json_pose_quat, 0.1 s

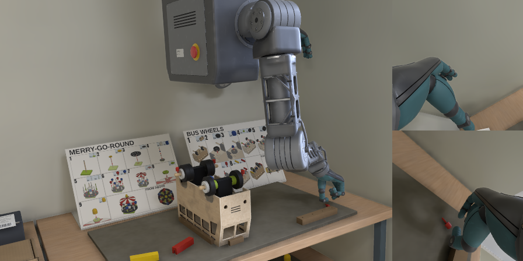R 413 -69 37, 1 -7 -100, 100 6 0, 11, tips 17 29 106, 18 65 108, 6 44 74, -10 40 66. L 495 190 552, 0 0 -100, -100 0 0, 96, tips 15 12 123, 21 -106 124, 4 -106 125, -13 -107 122. Base. Camera -603 -1075 589, 43 88 -19, 89 -45 -6
{"right": {"position": [0.413, -0.069, 0.037], "rotation": [0.027, 0.686, 0.727, -0.023], "gripper": 0.011, "thumb": [0.017, 0.029, 0.106], "index": [0.018, 0.065, 0.108], "middle": [0.006, 0.044, 0.074], "ring": [-0.010, 0.040, 0.066]}, "left": {"position": [0.495, 0.190, 0.552], "rotation": [0.000, 0.707, -0.707, 0.000], "gripper": 0.096, "thumb": [0.015, 0.012, 0.123], "index": [0.021, -0.106, 0.124], "middle": [0.004, -0.106, 0.125], "ring": [-0.013, -0.107, 0.122]}, "base": [0.000, 0.000, 0.000]}

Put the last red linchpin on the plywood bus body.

{"right": {"position": [0.412, -0.065, 0.026], "rotation": [0.023, 0.720, 0.693, -0.027], "index": [0.017, 0.065, 0.107], "middle": [0.006, 0.043, 0.073], "ring": [-0.010, 0.041, 0.065]}, "left": {"position": [0.496, 0.190, 0.552]}}
